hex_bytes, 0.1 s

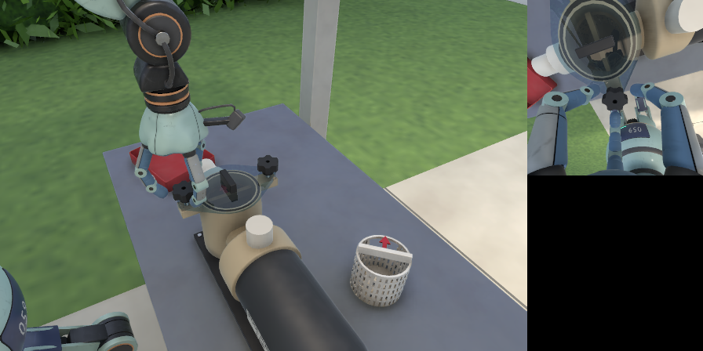R -134 399 465, -1 100 0, -35 -1 -93, 51, tips 0 -33 147, 29 17 147, -29 17 147. Base. Camera 1248, -1 63 78, 100 2 0

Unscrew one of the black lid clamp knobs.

800800800800800800BFA80089F80676C7A67FD88F7B580B800800800
